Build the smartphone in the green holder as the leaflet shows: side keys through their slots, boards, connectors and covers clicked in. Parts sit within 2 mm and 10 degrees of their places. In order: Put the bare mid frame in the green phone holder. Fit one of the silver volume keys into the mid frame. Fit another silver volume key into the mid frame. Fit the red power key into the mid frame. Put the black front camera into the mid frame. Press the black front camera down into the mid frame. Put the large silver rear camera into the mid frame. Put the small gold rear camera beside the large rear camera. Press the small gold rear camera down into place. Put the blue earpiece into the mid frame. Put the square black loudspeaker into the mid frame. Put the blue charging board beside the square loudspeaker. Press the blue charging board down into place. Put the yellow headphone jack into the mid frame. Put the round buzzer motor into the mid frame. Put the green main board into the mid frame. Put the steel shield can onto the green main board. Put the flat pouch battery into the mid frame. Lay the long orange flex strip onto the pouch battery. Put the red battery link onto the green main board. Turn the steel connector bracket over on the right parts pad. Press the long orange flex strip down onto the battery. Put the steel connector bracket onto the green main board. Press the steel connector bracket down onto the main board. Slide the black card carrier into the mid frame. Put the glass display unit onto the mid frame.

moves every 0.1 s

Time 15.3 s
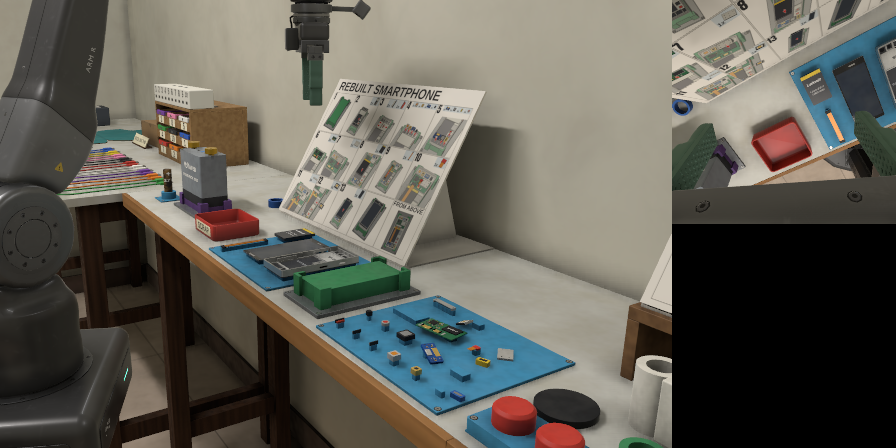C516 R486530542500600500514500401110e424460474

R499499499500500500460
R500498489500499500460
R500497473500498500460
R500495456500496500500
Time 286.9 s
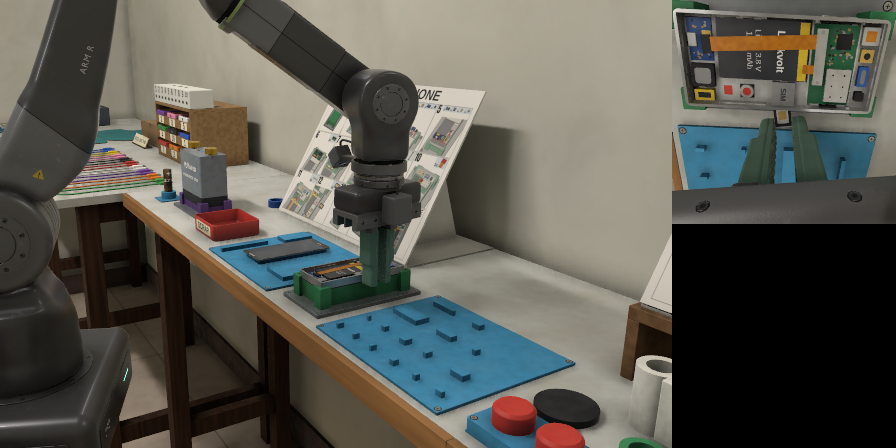C516 R509580453500600500578500563013e441459448

hold
R499499501500501500500
R499499501500504500500
R498499500500508500500
R497500499500511499500
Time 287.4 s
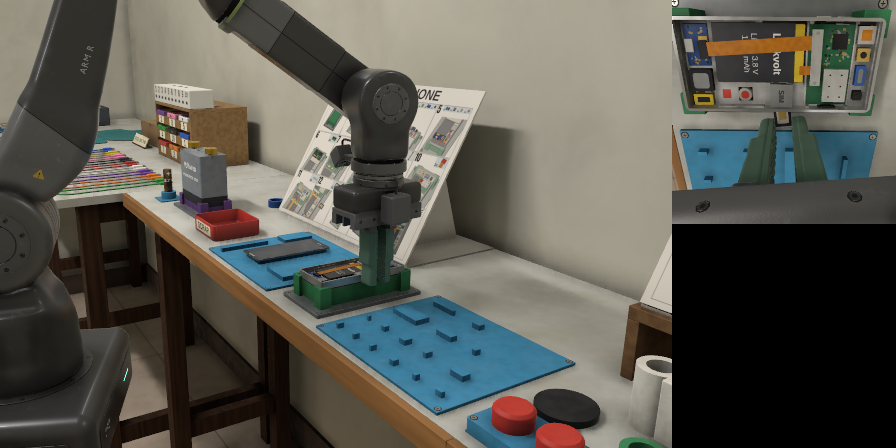C516 R509580453500600500582500558013e441459448

R497500500500508499500
R498499500500503500500
hold
hold
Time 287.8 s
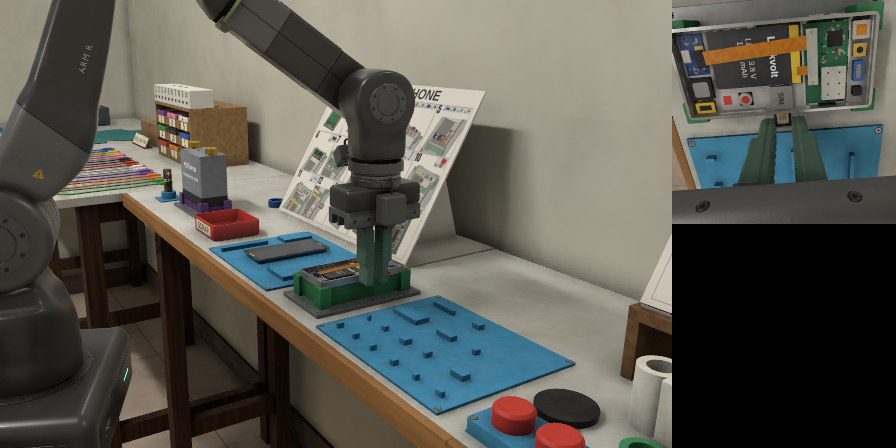C516 R509580453500600500586500552013e441459448

R499500501
R498500502
R498499502
R498499502
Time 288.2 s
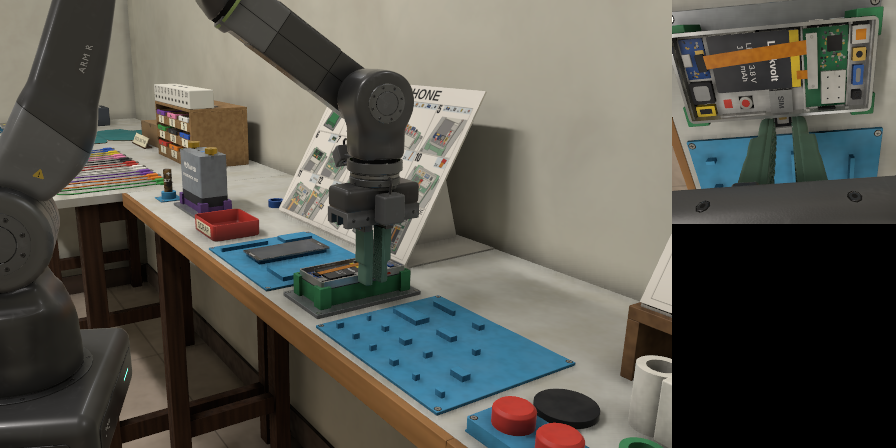C516 R508580454500600500586500552013e440459448

hold
R499500501500500500505
hold
R499499500
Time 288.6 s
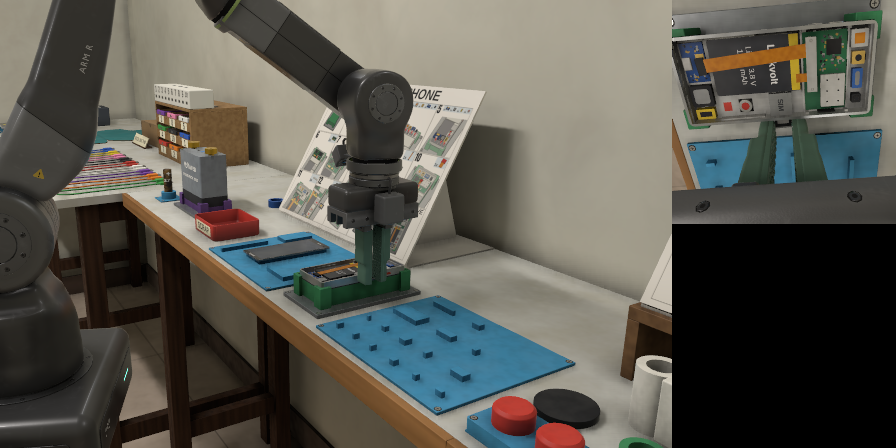C516 R508580454500600500586500552013e440459449

hold
hold
hold
R500500499
R502500495
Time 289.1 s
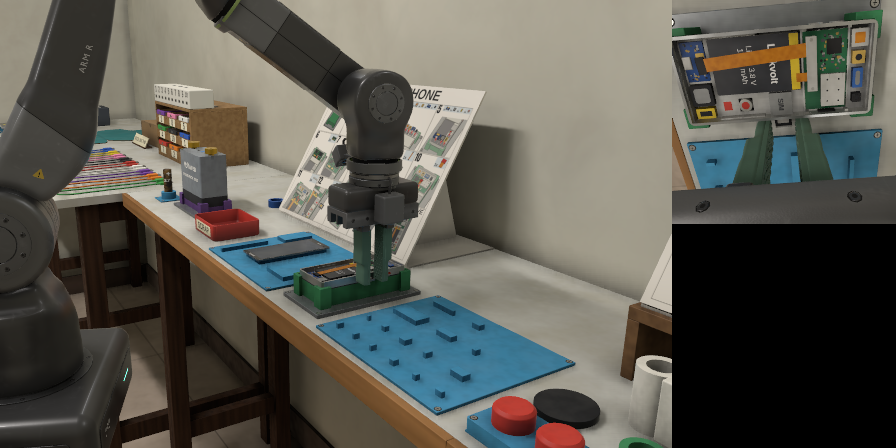C516 R508580454500600500586500552018e440459449

R504499491
R503499493503501501500
R501500497505501503500
R499500499503500502500
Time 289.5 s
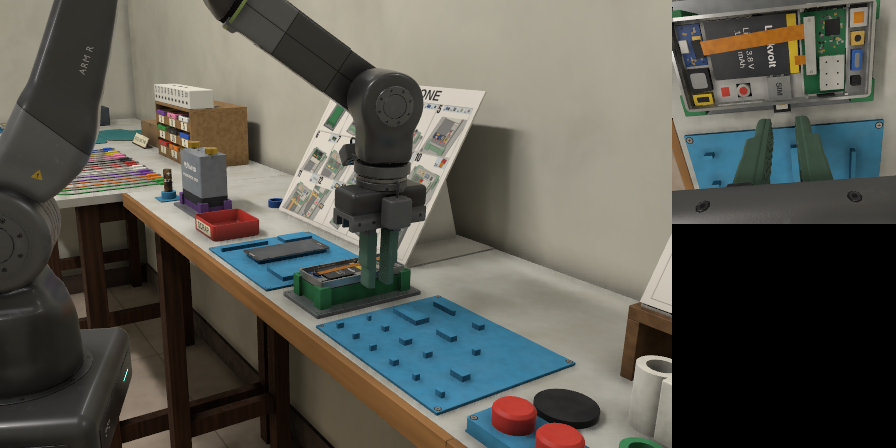C516 R509580452497600504586500551018e442459447

hold
hold
R499499500500500500482
hold
R500500500
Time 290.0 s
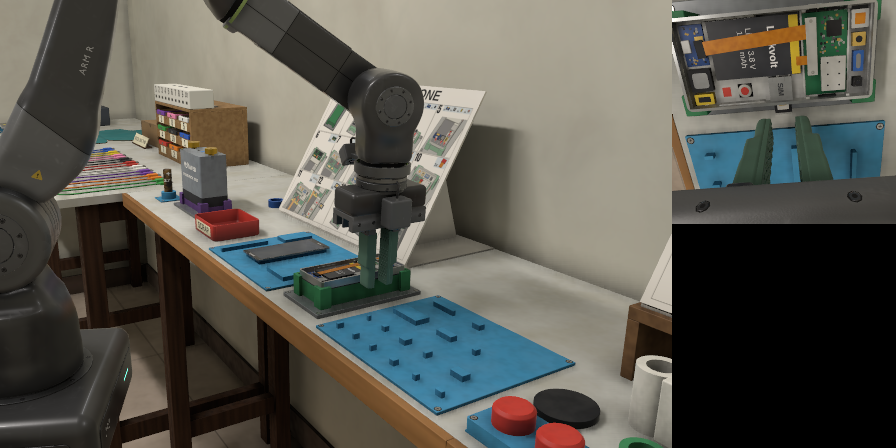C516 R509580452497600505586500551009e442459447

hold
hold
R499499500
hold
R496499504
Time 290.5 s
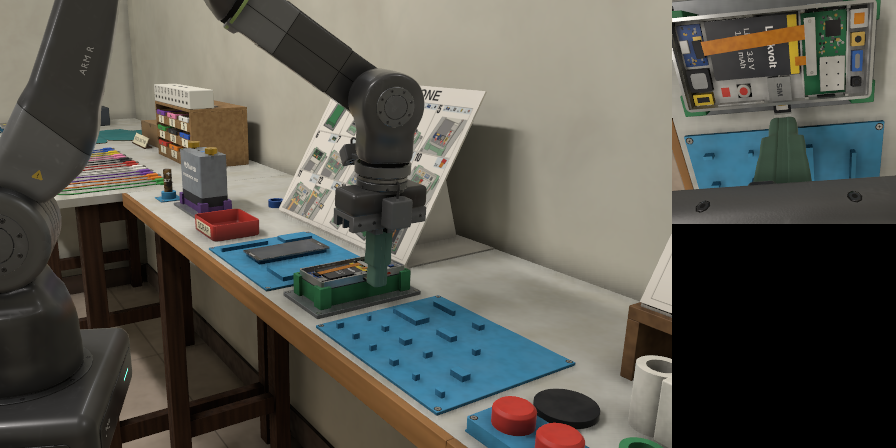C516 R509580452497600505586500551000e442459447

R494499507
R494500507
R496500504
R498500502
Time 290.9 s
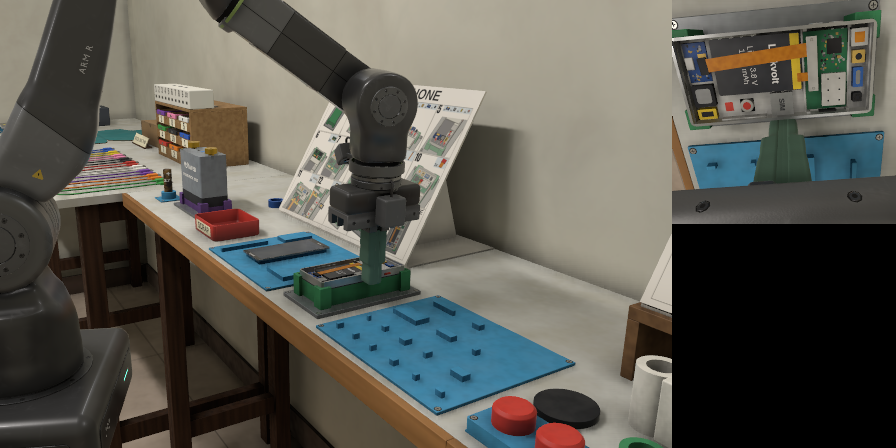C516 R508580454498600504586500551000e441459448

R499500503
R497500505
R496500506
R495500506
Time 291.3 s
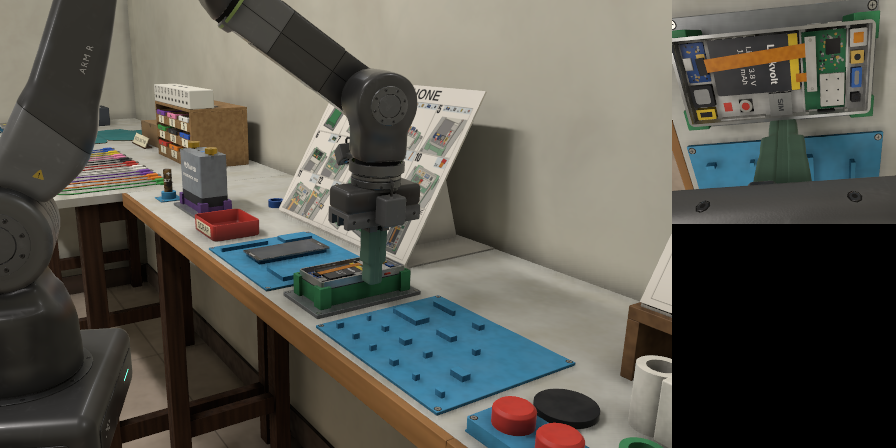C516 R508580454498600503586500551000e441459448

R495500505
R496500503
R498500501
hold
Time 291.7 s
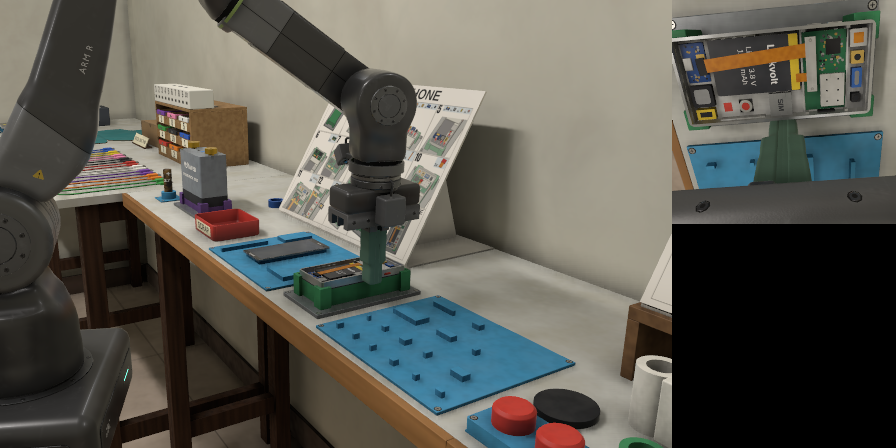C516 R508580454498600504586500551000e441459448

hold
R499500499
R501500496
hold
